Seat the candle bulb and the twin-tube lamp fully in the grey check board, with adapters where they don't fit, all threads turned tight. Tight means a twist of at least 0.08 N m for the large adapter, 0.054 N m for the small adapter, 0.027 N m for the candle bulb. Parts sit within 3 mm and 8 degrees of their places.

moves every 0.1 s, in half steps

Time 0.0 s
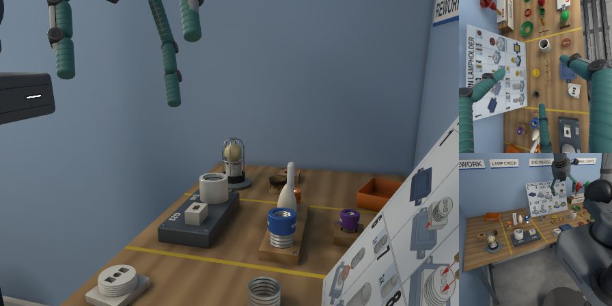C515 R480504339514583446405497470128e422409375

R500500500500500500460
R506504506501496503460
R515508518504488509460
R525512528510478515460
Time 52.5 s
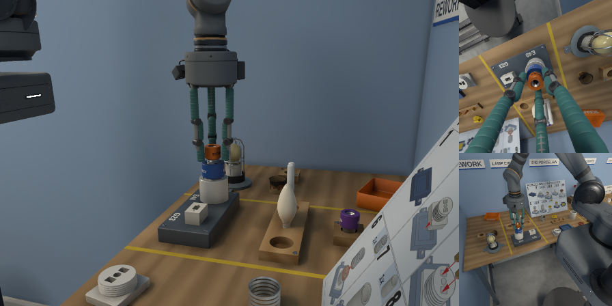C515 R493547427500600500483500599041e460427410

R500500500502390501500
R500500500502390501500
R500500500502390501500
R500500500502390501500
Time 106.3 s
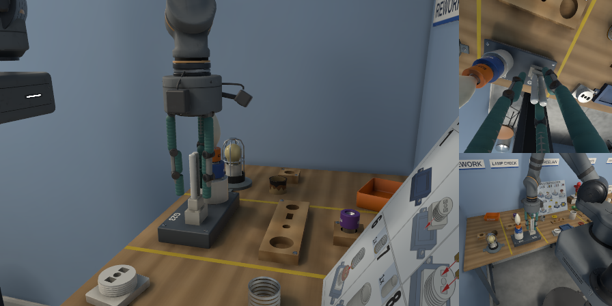C515 R485557404501600500568500427044e462427397

R500408500
R502406501
R510412494502500497500
R520422486502500492500
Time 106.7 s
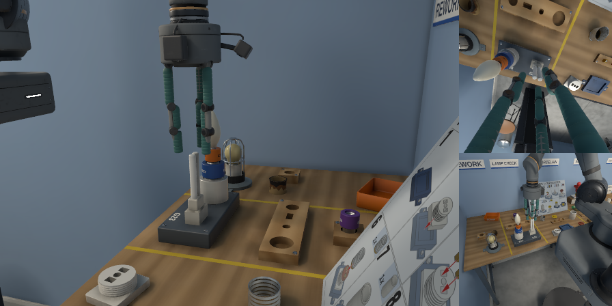C515 R486535404502600500568499427044e448416393

R535436472505500484500
R549450464505500475500
R554464460504500470500
R553474461503500467500
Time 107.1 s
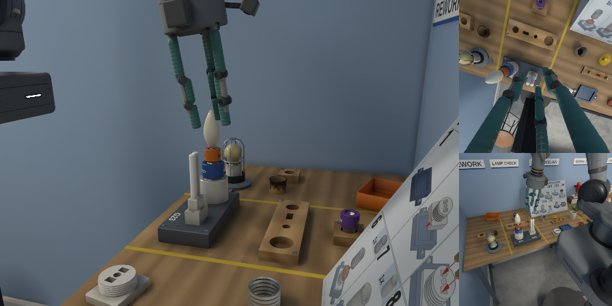C515 R496523396519598504567489427044e438412385

R554478462500500468500
R555480461499502467500
R557482457496502467500
R558482455495502469500
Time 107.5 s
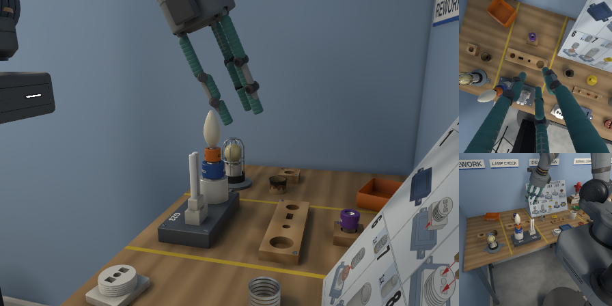C515 R508518388543590503562473427044e434410381

R558480455495502474500
R556480456494502478500
R546484464495502485500
R534488474495502493500
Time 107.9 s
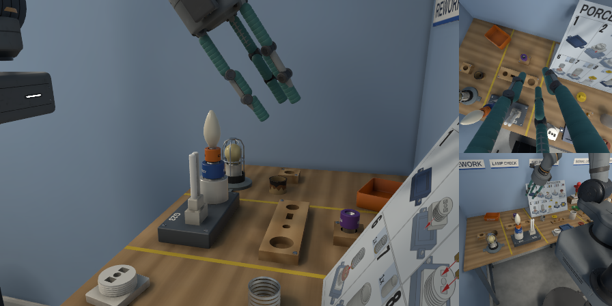C515 R519515379556583499556461427044e437411380

R518494485
hold
hold
R500498500
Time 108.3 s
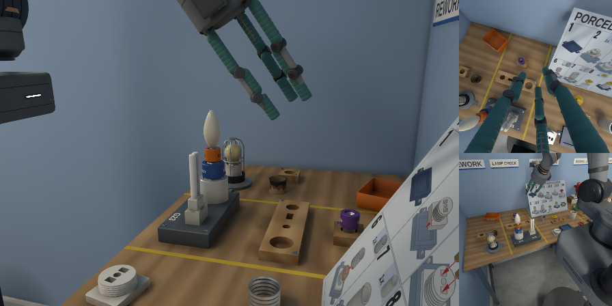C515 R521514377557582498555459427044e438411380

hold
R500500500
hold
hold
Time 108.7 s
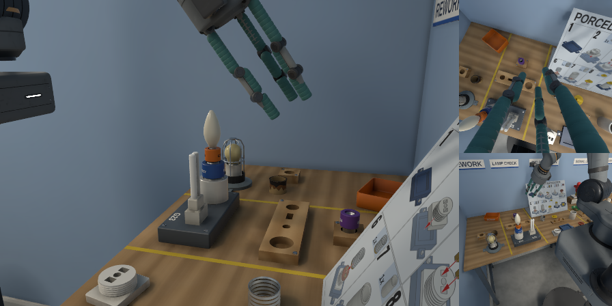C515 R521514377557582498555459427044e438411380

hold
hold
hold
hold
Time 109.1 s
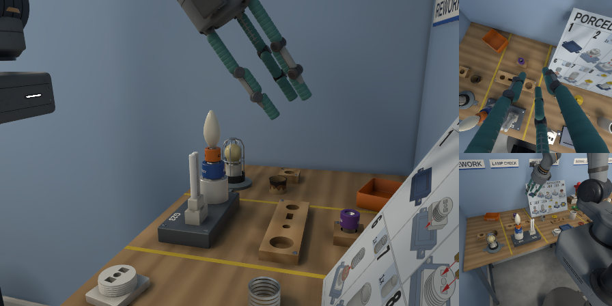C515 R521514377557582498555459427044e438411380

done
